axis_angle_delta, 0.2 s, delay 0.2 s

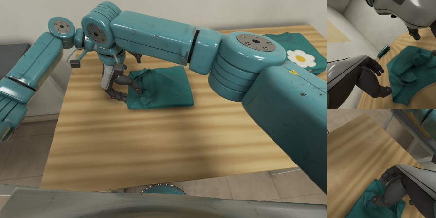R 450 125 878, 4 -52 -85, -7 85 -52, 46, tips 15 16 124, 21 78 125, 4 77 125. L 598 148 875, 10 -42 -90, -20 88 -43, 46, tips 15 -16 124, 21 -78 126, 4 -78 125. Base. Camera 163 3 1279, 51 2 -86, 5 -100 0

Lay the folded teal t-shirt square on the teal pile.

right position: -0.7 -2.2 0.8; rotation: 0.62 0.01 -0.78 6.0; gripper: 8.5; thumb: 0.0 -2.2 0.0; index: 0.0 2.2 0.0; middle: 0.0 2.2 0.0
left position: -0.2 -0.4 0.7; rotation: 0.40 0.15 0.90 4.8; gripper: 8.4; thumb: 0.1 2.2 0.0; index: 0.0 -2.1 0.0; middle: 0.0 -2.1 0.0
base: 0.0 0.0 0.0
